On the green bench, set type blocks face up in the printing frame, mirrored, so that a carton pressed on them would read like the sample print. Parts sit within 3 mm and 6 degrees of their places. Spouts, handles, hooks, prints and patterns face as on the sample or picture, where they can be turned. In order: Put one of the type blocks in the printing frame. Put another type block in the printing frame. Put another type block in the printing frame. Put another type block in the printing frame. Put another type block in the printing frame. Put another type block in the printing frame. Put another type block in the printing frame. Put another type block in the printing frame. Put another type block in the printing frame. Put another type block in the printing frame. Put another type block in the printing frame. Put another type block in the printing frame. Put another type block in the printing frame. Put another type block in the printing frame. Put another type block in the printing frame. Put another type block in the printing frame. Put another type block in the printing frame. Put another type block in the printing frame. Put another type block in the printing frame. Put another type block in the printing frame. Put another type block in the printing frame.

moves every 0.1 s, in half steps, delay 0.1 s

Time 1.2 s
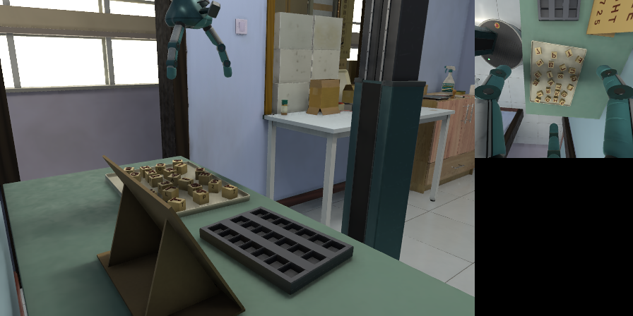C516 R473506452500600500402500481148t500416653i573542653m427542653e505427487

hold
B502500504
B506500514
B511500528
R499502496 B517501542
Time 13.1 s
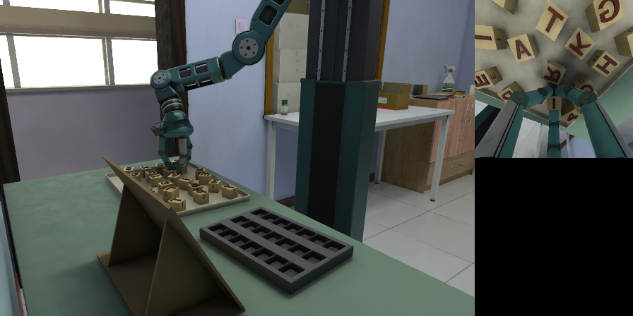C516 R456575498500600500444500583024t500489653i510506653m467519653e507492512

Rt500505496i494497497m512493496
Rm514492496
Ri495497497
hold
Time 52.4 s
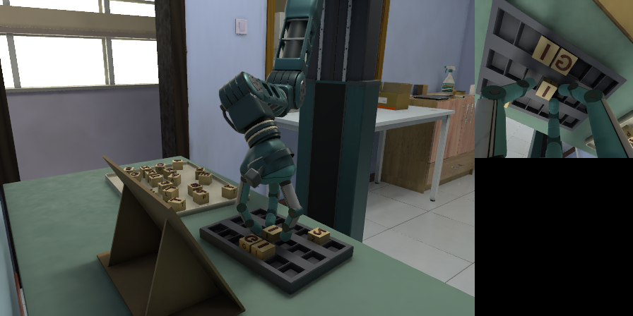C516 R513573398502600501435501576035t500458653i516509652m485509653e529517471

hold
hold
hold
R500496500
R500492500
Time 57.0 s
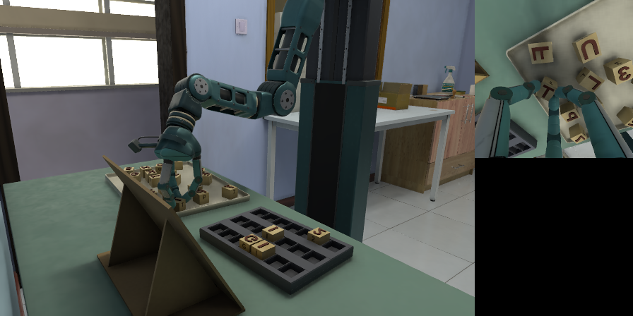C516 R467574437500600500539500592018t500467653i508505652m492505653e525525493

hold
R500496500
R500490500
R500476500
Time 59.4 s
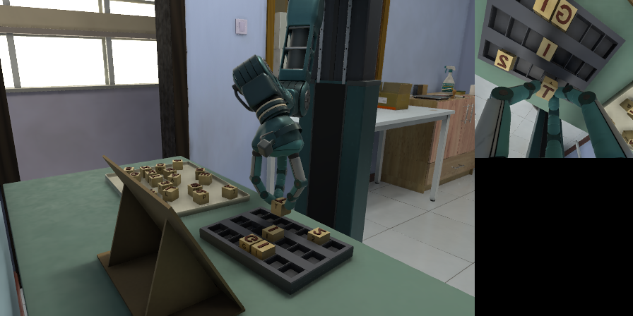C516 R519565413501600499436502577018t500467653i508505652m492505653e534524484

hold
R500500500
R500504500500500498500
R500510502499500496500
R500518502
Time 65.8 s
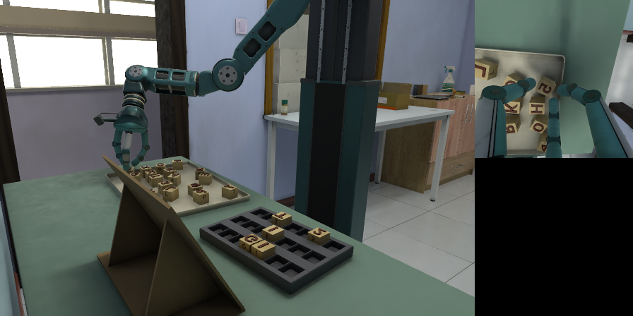C516 R421571496486599498488500599033t500457653i514508652m486508652e493510512

R500512500
hold
hold
R500500500
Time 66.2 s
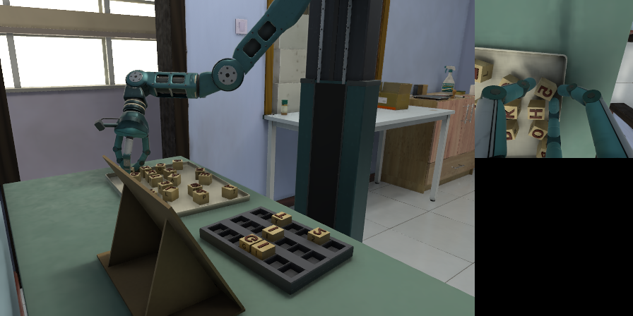C516 R421575496486599498488500599033t500457653i514508652m486508652e493510512

hold
Rt500508500i495497500m505497500
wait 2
Rt500505499i496498499m504498499
Rt500507499i495497499m505497499
Rt500509498i493496499m507496498
Rt500511497i492495498m508496497
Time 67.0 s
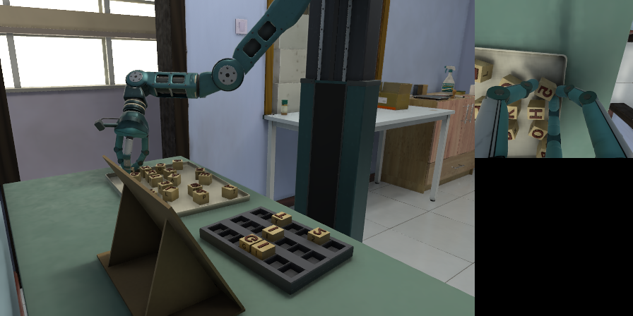C516 R421575496486599498488500599024t500463653i510506653m490506653e493510512

Rt500513496i492495496m508495495
Rt500515495i492496495m507496495
hold
hold
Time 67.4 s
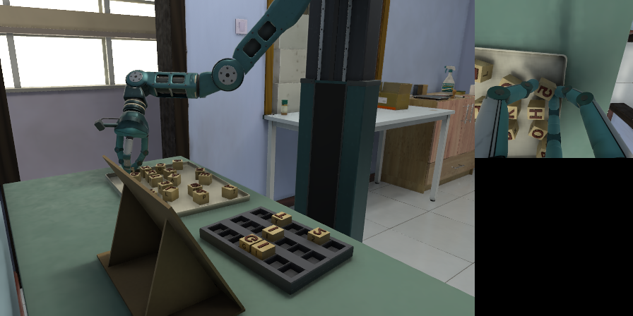C516 R421575496486599498488500599021t500463653i508505653m492505653e493510512

hold
R500496500
R500488500
R500476500
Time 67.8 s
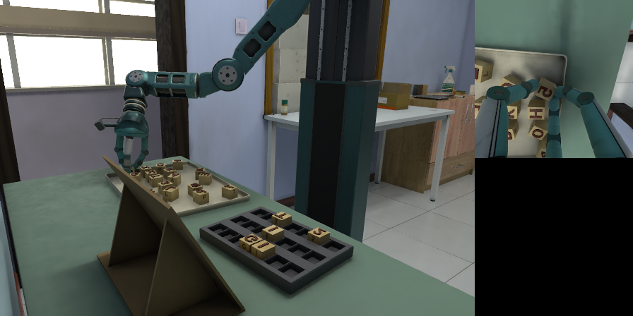C516 R421574496486599498488500599021t500463653i508505653m492505652e493510512

R502464500500498502500
R505454497501496504500
R512452491501488506500
R524460478503474514500
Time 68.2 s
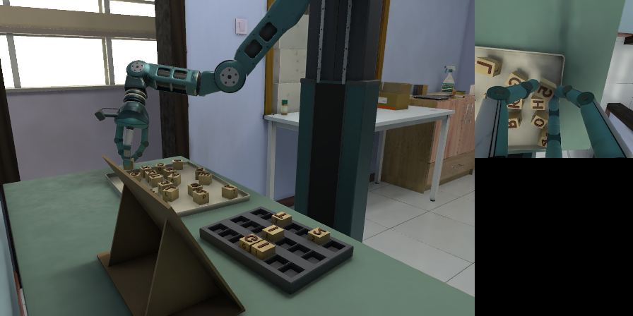C516 R422566495484599498485499599021t500463653i508505653m492505652e494511512

R537472465506460523500
R551482453510446533500
R561488444513436538500
R566492441516430541500
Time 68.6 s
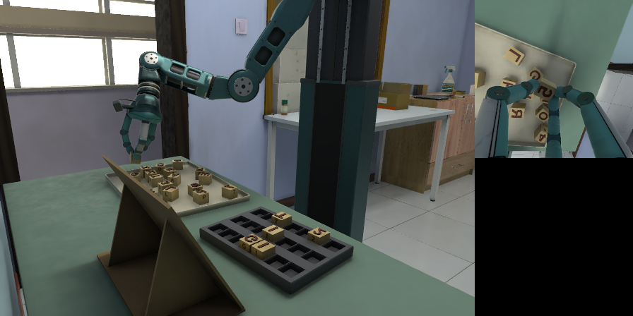C516 R430561488468594496457489590021t500463653i508505653m492505652e503517509

R566494439518430541500
R568494439522430540500
R568494439523432538500
R567494437527432537500
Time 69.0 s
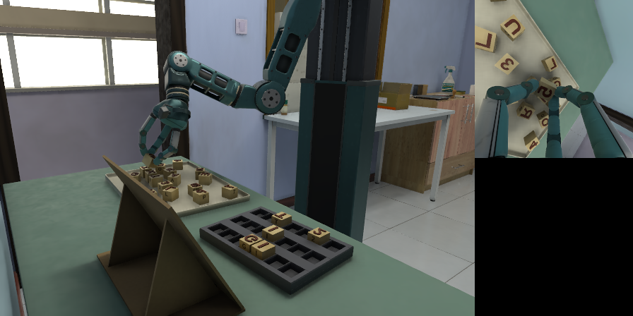C516 R443559475445583486427461556021t500463653i508505653m492505652e520525506

R569496436529432536500
R569496436531432534500
R570496438530434532500
R572498438534432531500
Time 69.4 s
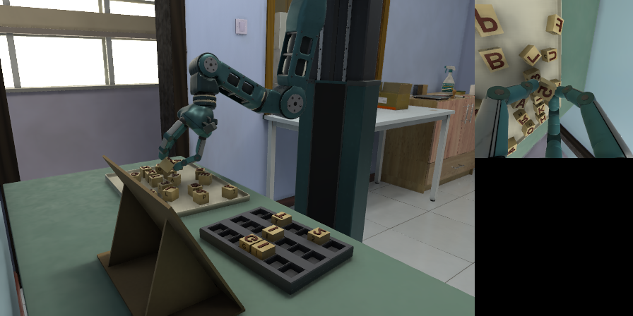C516 R457558462435572474424435508021t500463653i508505653m492505652e535529505

R574498437536432531500
R572498438536432531500
R572500438536434529500
R572500438538434528500
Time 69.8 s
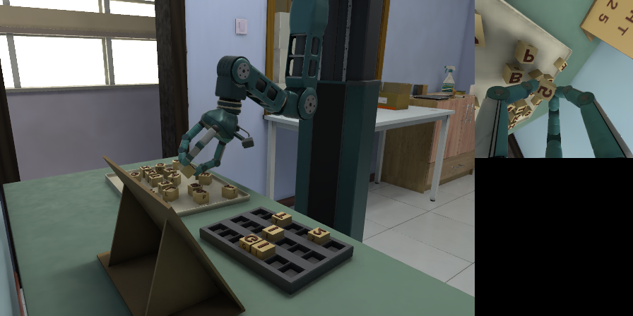C516 R472557449436566460449425459021t500463653i508505653m492505652e543530507

R570498440539434526500
R571500442539432526500
R569500443539432526500
R569500443539432526500
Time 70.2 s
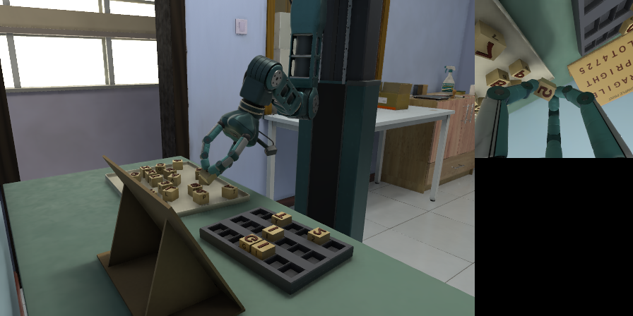C516 R487557436446567450491436424021t500463653i508505653m492505652e545530507

R567500443541434525500
R567502443541432525500
R567502443540432523500
R565502445542432521500
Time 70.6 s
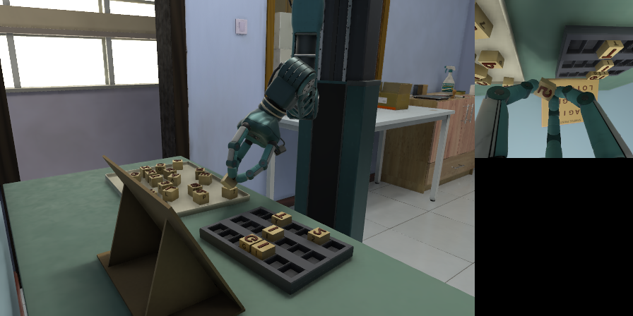C516 R501557424458573447540462416021t500463653i508505653m492505652e545529502

R564502448542432521500
R562504448543430518500
R560504449543430517500
R560504449544430514500
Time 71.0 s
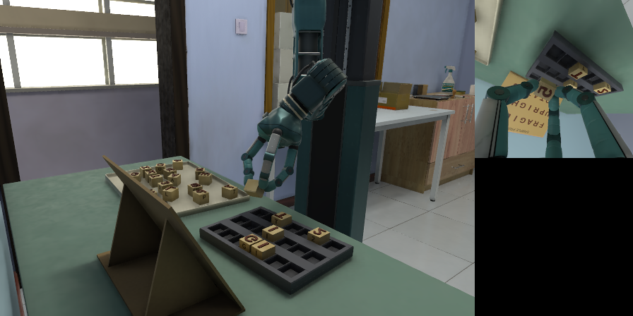C516 R514558414471584454579494439021t500463653i508505653m492505652e547528494

R558506449544430512500
R556506450544430510500
R556506452543428508500
R556508452545428506500
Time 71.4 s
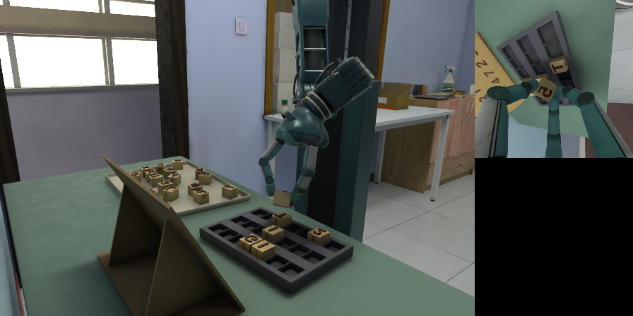C516 R526560404483594471598514486021t500463653i508505653m492505652e549525483

R556510452544428504500
R554514452544430502500
R551518455543434500500
R542518461536442498500
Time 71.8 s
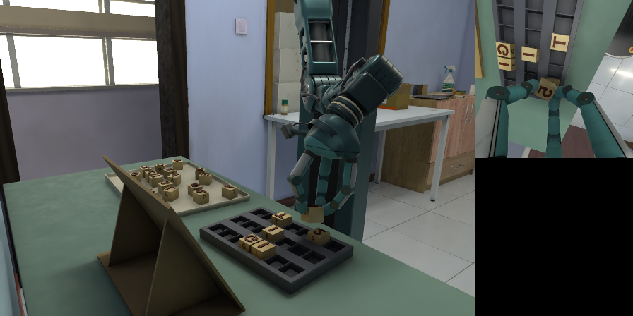C516 R538563395489599495591512539021t500463653i508505653m492505652e552520471

R534512471528456495500
R521506483518472496500
R510502491508486498500
hold
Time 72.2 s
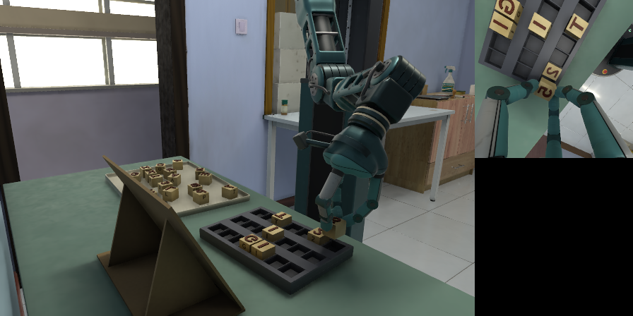C516 R544565390490599511577501564021t500463653i508505653m492505652e554513461

hold
R500500500500500498500
R500500500
hold
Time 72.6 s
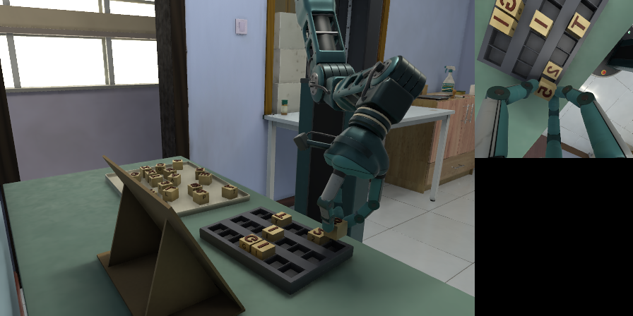C516 R544565390491599511576500565021t500463653i508505653m492505652e554513460

hold
R498504500
R498510500500500502500
R500518500500498502500
R502520500
